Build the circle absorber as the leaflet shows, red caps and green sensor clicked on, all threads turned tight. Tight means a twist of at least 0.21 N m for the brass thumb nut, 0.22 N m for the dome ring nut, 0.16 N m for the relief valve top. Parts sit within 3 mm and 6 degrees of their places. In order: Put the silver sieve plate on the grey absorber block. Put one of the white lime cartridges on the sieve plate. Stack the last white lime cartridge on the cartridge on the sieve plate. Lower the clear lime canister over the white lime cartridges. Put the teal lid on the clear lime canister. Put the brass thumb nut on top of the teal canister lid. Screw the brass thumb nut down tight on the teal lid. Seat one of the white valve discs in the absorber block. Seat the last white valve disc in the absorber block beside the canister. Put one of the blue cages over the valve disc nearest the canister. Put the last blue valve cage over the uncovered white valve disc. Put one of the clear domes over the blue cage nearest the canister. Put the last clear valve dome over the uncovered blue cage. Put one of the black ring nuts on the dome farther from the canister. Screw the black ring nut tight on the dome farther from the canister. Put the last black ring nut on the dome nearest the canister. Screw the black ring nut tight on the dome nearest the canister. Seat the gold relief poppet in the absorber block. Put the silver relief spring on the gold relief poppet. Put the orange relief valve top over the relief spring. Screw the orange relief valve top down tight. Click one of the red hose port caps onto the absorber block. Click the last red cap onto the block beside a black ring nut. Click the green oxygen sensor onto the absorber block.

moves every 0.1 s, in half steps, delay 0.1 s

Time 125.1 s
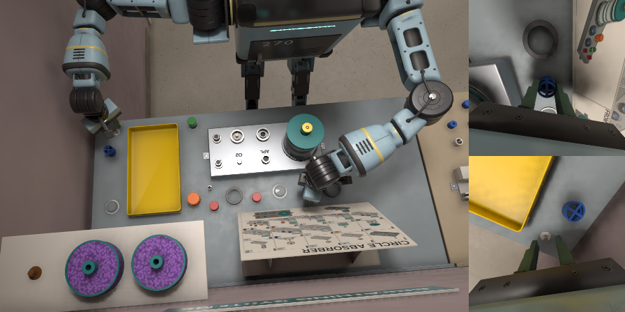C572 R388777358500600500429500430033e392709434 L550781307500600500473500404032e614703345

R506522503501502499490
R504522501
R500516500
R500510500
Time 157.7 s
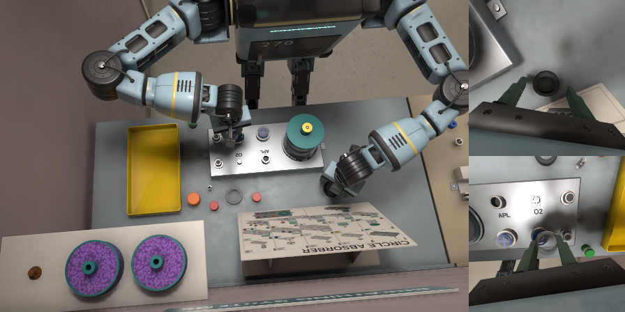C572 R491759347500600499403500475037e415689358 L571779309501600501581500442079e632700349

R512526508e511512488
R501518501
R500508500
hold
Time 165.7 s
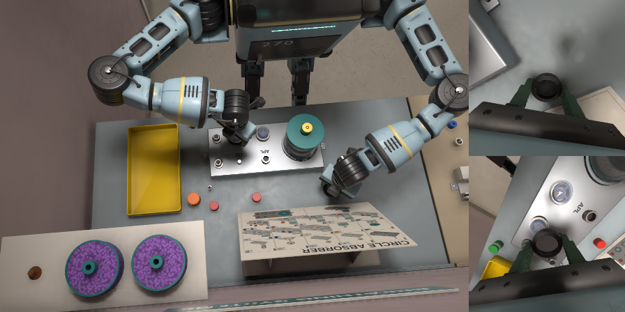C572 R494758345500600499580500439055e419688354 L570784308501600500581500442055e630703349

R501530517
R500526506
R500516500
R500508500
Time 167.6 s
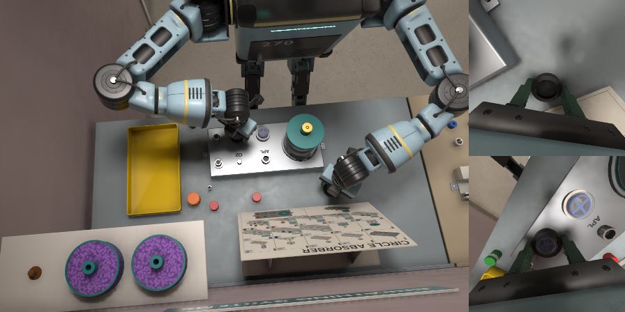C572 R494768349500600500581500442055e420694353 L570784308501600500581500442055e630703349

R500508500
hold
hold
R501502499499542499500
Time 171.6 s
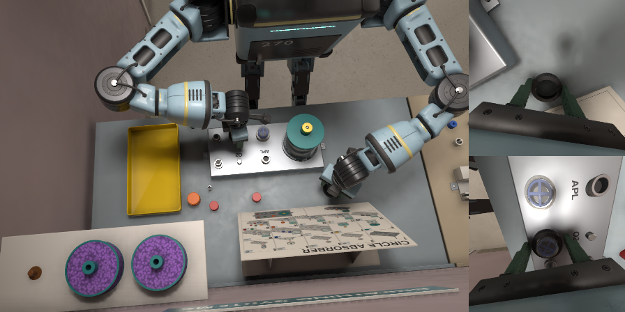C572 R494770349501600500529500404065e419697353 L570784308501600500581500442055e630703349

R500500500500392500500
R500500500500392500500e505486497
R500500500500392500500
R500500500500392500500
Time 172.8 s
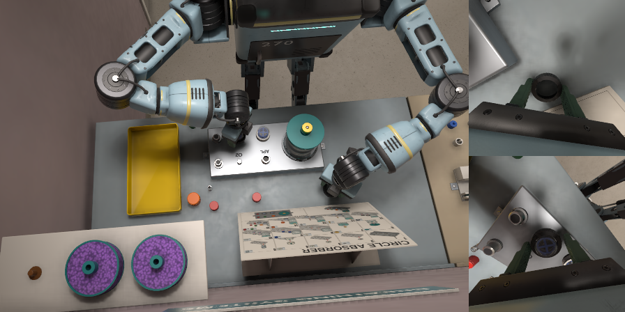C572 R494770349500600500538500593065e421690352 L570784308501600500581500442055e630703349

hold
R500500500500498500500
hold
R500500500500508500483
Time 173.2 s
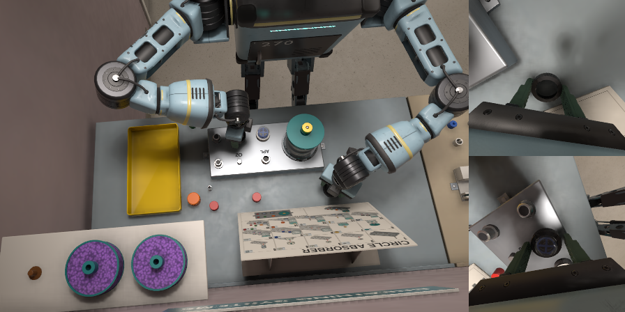C572 R494770349500600500521500598065e422690352 L570784308501600500581500442055e630703349

R500500500500546500500
R500500500500586500500
R499500501500604500500e496506502
R500500503500608500500
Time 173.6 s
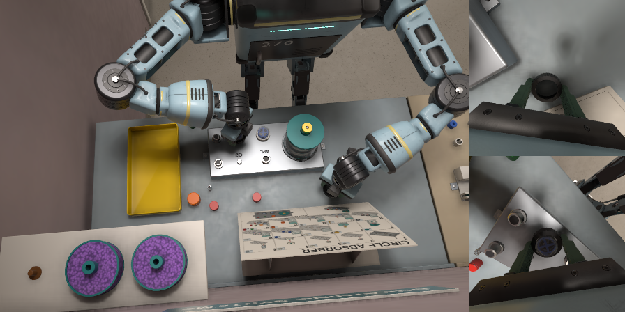C572 R494770349500600500560500580054e421691352 L570784308501600500581500442055e630703349

R500500503500608500500
R500500503500608500500e496508502
R500500503500608500500
R502500504500608500500
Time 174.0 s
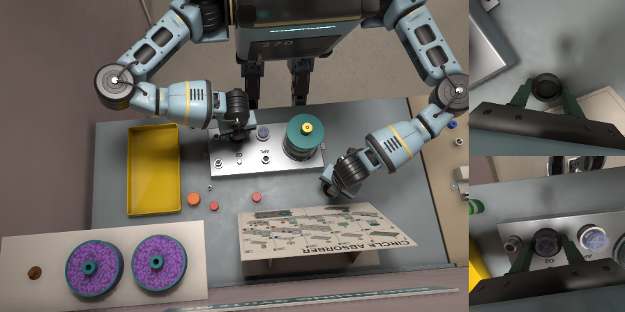C572 R494770349500600500599500510054e421693352 L570784308501600500581500442055e630703349

R503500503500608500500e497510500
R503500503500606500500
R503500503500606500500e497506500
R503500503499608499500
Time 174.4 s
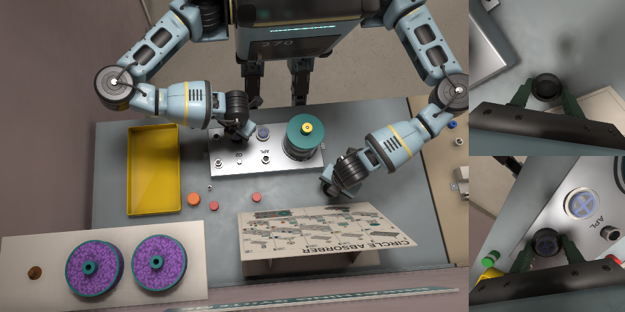C572 R494770349500600500576500434054e420695353 L570784308501600500581500442055e630703349

R503500503499608499500
R504500501499608499500e500506500
R504500501499608499500
R504500501499608499500
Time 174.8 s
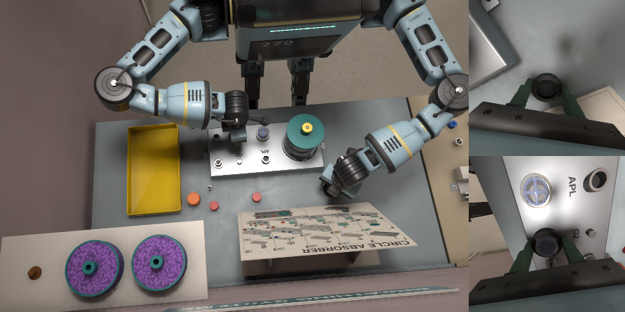C572 R494770349500600500503500400054e419697353 L570784308501600500581500442055e630703349

R504500501499608499500
R506498500499608499500e500508500
R504498498499608499500
R504498498497608500500
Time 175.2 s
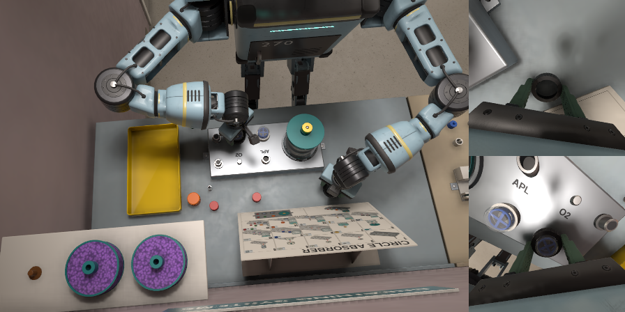C572 R494770349500600501429501430054e419699354 L570784308501600500581500442055e630703349

R504498498499606501500e501508499
R504498498499606501500
R503498497499608501500e500506500
R503498497499608501500
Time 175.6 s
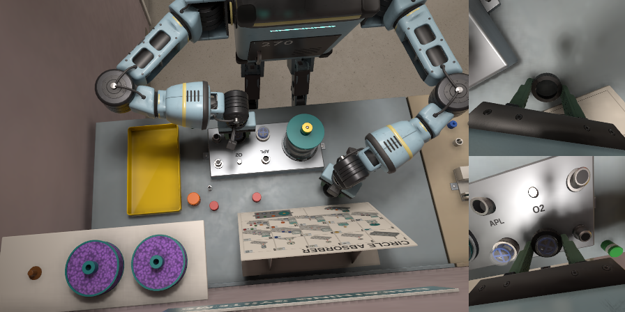C572 R494770350501600500400501503054e418702354 L570784308501600500581500442055e630703349

R501498499499608501500
R501498499500608500500e500506500
R501498499500608500500
R501498499500592500511
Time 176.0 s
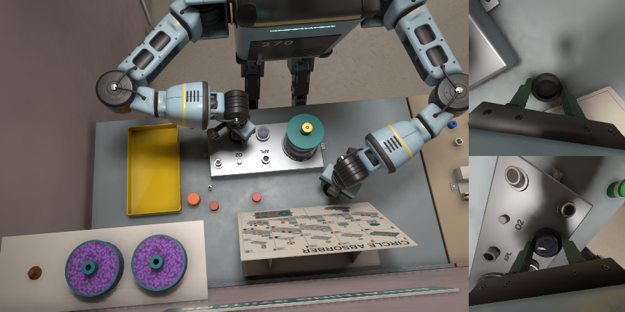C572 R494771349501600500434500576054e418704354 L570784308501600500581500442055e630703349

R501498499500516500500
R500500500500436500500e503488497
R499500501500400500500
R499500501500392500500
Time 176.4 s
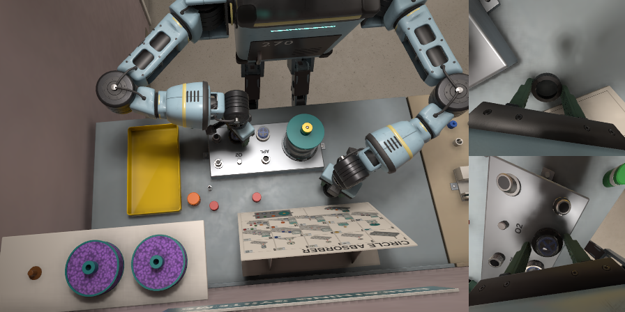C572 R494770349501600500430501572065e418704354 L570784308501600500581500442055e630703349

R500500500500392500500
R500500500500392500500e505488497
R500500500499392501500
R500500500499392501500
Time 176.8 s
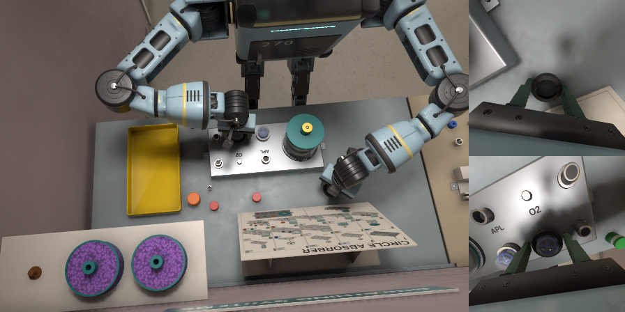C572 R494770349501600500400501497065e418702354 L570784308501600500581500442055e630703349

R500500500501392501500e504488496
R500500500501392501500
R500500500500392500500
R500500500500392500500e501488499
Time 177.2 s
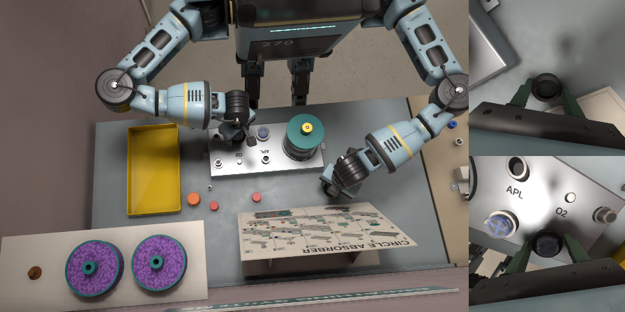C572 R494770349500600500434500425065e419700353 L570784308501600500581500442055e630703349

R500500500500392500500
R500500500500392500500
R500500500500392500500e503488497
R500500500500392500500
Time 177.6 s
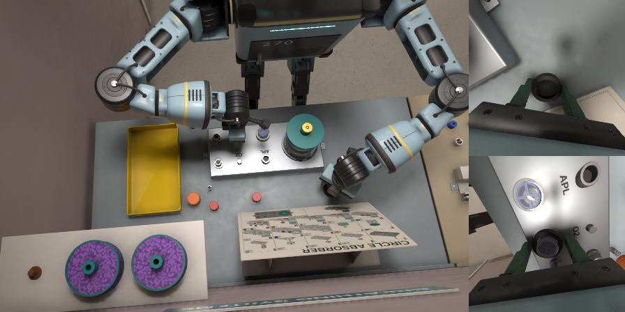C572 R494770349500600500510500401065e419698353 L570784308501600500581500442055e630703349

R500500500500392500500
R500500500500392500500e504488498
R500500500500394500500
R500500500500394500500
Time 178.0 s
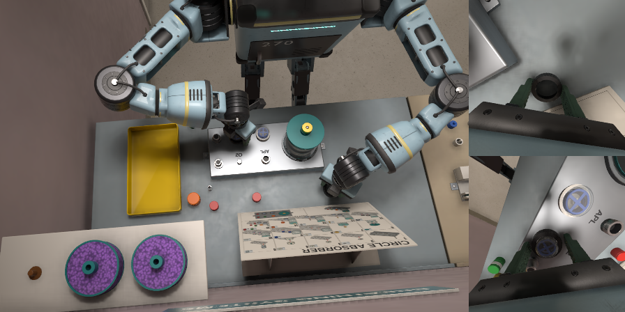C572 R494770349501600500580499440065e420695353 L570784308501600500581500442055e630703349

R500500500500392500500e501490499
R500498500500392500500
R500500500500392500500
R500502500500392500500e505486497
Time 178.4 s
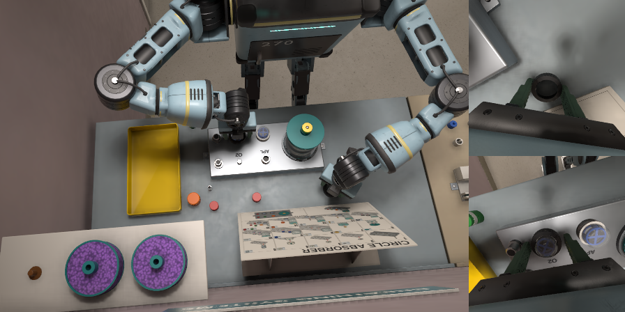C572 R494770349500600500599500517065e420693352 L570784308501600500581500442055e630703349

R500500500500392500500
R500498500500392500500
R500500500500392500500
R500500500500400500500e504488498
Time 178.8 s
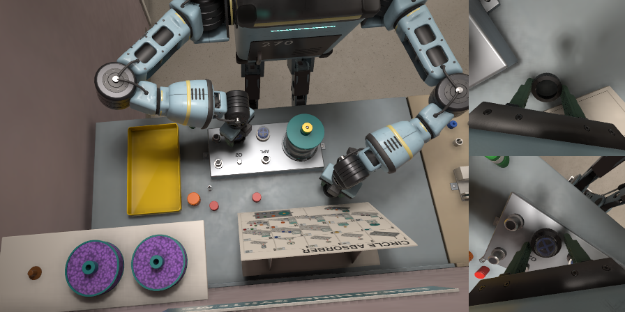C572 R494770349500600500554500584065e421691352 L570784308501600500581500442055e630703349

R500500500500438500500
R500500500500478500500
R500500500
hold
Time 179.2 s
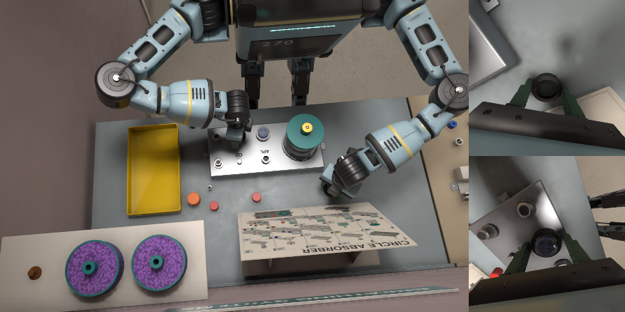C572 R494770349500600500519500598065e422689351 L570784308501600500581500442055e630702349

R500500500500508500482
R500500500500546500500
R500500500500586500500
R499500501500604500500e496508502
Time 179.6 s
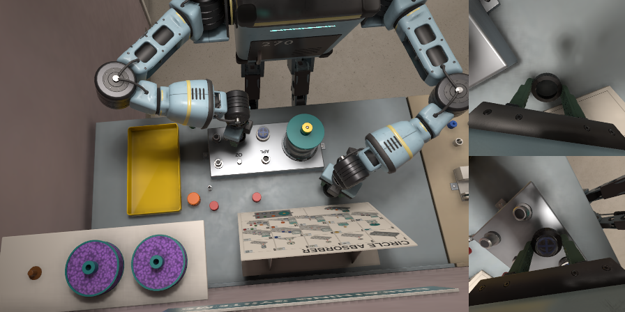C572 R494770349500600500541500591054e422690352 L570784308501600500581500442055e630702349

R500500503500608500500
R500500503500610500500
R500500503500610500504e496508502
R500500503500608500500
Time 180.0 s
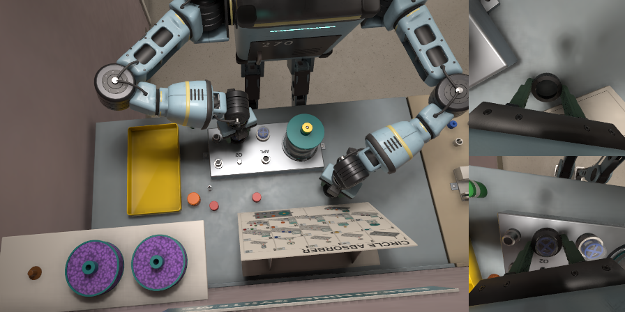C572 R494770349500600500595500531054e421693352 L570784308501600500581500442055e630703349

R502500504500608500500
R503500503500608500500e497508500
R503500503500608500500
R503500503500608500500
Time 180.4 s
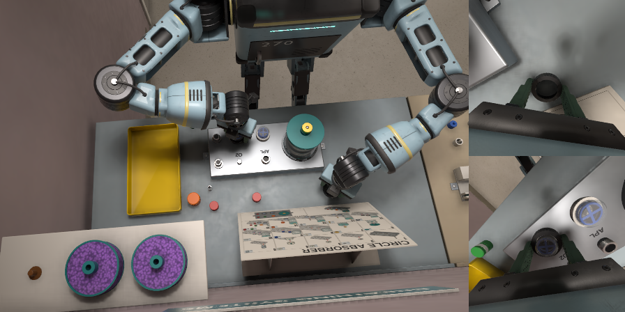C572 R494771349500600500588500452054e420694352 L570784308501600500581500442055e630703349

R503500503500608500500e500508500
R503500503500608500500
R504500501500606500500
R504500501500606500500e500510500
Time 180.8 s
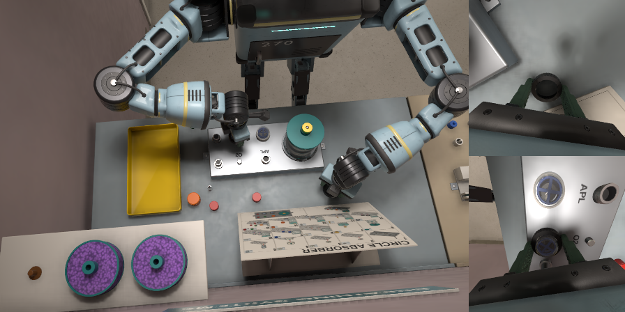C572 R494771349500600500524500403054e419697353 L570784308501600500581500442055e630703349

R504500501500608500500
R504500501500608500500
R506500500500608500500e501508499
R506500500500608500500
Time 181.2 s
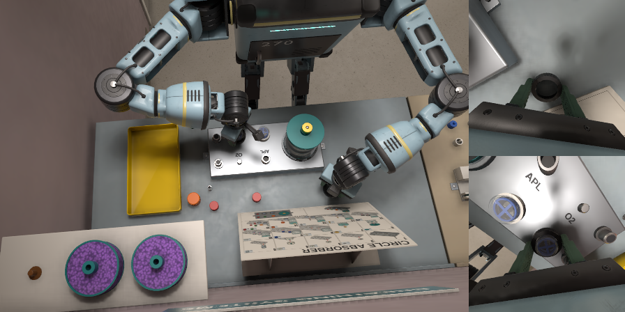C572 R494771349500600500446501416054e419699354 L570784308501600500581500442055e630703349

R504500498499608501500
R504500498499608501500e501508499
R504500498499608501500
R504500498499608501500
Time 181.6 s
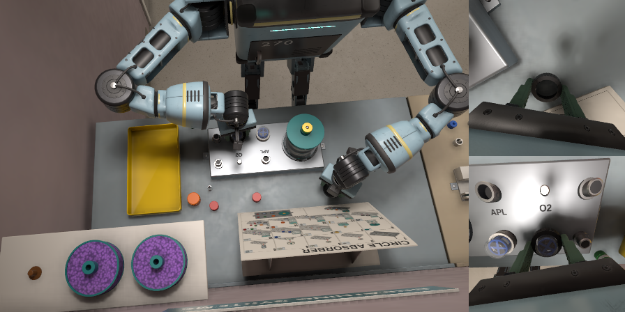C572 R494771350501600500401501483054e418701354 L570784308501600500581500442055e630703349

R503500497499608501500e501508499
R501500499499608501500
R501500499500608500500
R501500499500608500500e500508500
